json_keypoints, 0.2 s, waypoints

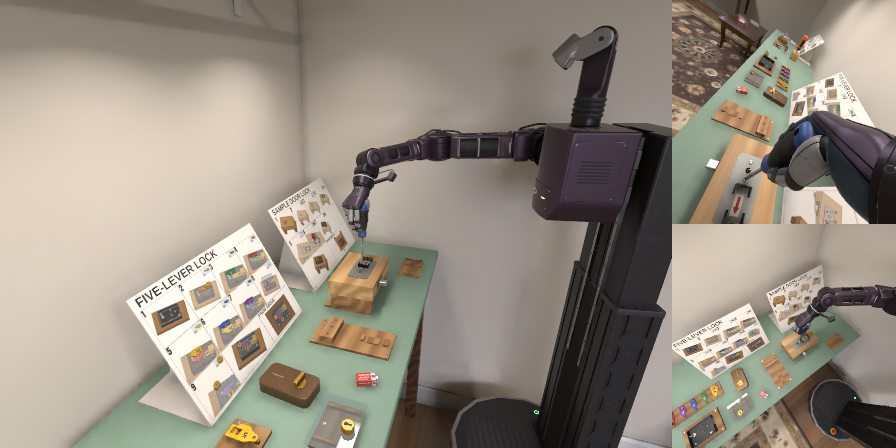R 589 -3 238, -11 4 -99, 44 90 -2, 20, tips 11 20 104, 20 53 105, 6 52 105, -8 36 47, -18 35 43. Base. Camera 479 1021 652, 16 -92 -37, -99 -17 -2
{"arm": {"points": [602.1, -7.1, 356.8, 580.1, -20.9, 237.9, 597.9, 15.2, 237.2], "thumb": [11.4, 20.0, 104.3], "index": [19.8, 53.1, 104.8], "middle": [5.9, 52.4, 104.6], "ring": [-8.2, 35.8, 47.2], "little": [-18.1, 34.9, 42.9]}, "base": [0.0, 0.0, 0.000]}

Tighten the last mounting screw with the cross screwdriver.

{"arm": {"points": [600.9, -5.9, 356.2, 582.8, -13.8, 237.2, 594.3, 8.6, 236.6], "thumb": [11.9, 36.0, 100.3], "index": [18.3, 42.5, 100.8], "middle": [5.3, 44.7, 101.2], "ring": [-8.3, 35.1, 46.8], "little": [-17.5, 34.1, 43.5]}, "base": [0.0, 0.1, 0.000]}
